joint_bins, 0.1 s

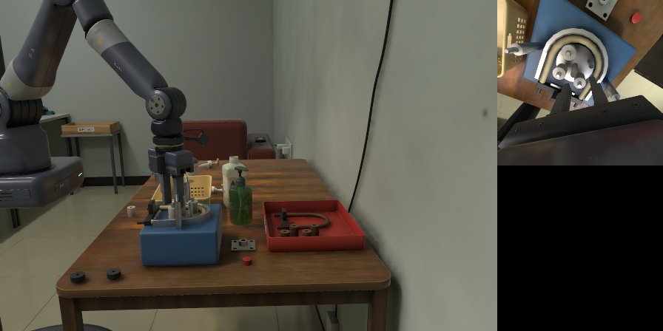R joints 22 48 87 0 45 -67, 493 -179 132, 0 0 -100, 70 -72 0, 36. Torso joints 537. Base. Camera 650 -1049 414, 2 97 -23, 100 -3 -2

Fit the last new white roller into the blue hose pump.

124 120 134 126 130 126 84 128 128 128 128
